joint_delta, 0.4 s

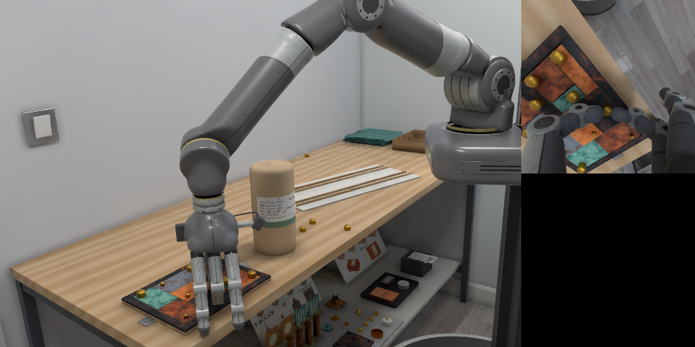R joints -41 57 -6 79 -3 52 -96, 574 404 21, -1 4 -100, -39 92 4, 10, tips 0 -19 156, 30 95 176, 0 15 158, -30 95 176. Torso joints 714. Base. Camera 268 1203 510, 24 -93 -28, -97 -23 -5

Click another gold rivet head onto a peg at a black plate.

R493498489499510510489507t500496500i500502499m500503500r500502499 B500500500
